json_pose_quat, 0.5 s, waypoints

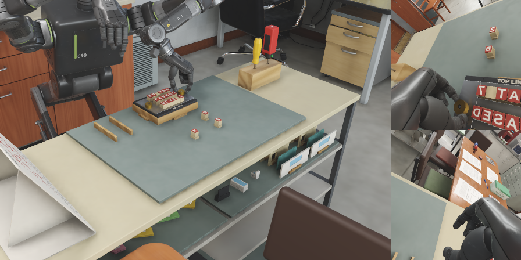R 609 -102 323, 0 0 -100, 100 0 0, 21, tips 15 22 124, 15 72 126, 6 43 74, -10 40 66, -22 39 60. L 470 197 65, 0 0 -100, -59 -81 0, 13, tips 15 -27 124, 15 -66 125, 6 -43 74, -10 -41 66, -22 -39 59. Base. Camera 1717 -582 793, -71 48 -52, 54 84 4
{"right": {"position": [0.609, -0.102, 0.323], "rotation": [0.001, -0.705, -0.709, 0.002], "gripper": 0.021, "thumb": [0.015, 0.022, 0.124], "index": [0.015, 0.072, 0.126], "middle": [0.006, 0.043, 0.074], "ring": [-0.010, 0.040, 0.066], "little": [-0.022, 0.039, 0.060]}, "left": {"position": [0.470, 0.197, 0.065], "rotation": [0.001, -0.951, 0.308, -0.002], "gripper": 0.013, "thumb": [0.015, -0.027, 0.124], "index": [0.015, -0.066, 0.125], "middle": [0.006, -0.043, 0.074], "ring": [-0.010, -0.041, 0.066], "little": [-0.022, -0.039, 0.059]}, "base": [0.000, 0.000, 0.000]}

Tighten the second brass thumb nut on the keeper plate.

{"right": {"gripper": 0.022, "thumb": [0.015, 0.021, 0.124], "middle": [0.006, 0.044, 0.074], "little": [-0.021, 0.039, 0.060]}, "left": {"rotation": [0.001, -0.948, 0.318, -0.001], "gripper": 0.000, "thumb": [0.017, -0.047, 0.118], "index": [0.018, -0.047, 0.119], "middle": [0.006, -0.043, 0.069], "ring": [-0.010, -0.040, 0.061], "little": [-0.021, -0.040, 0.055]}}
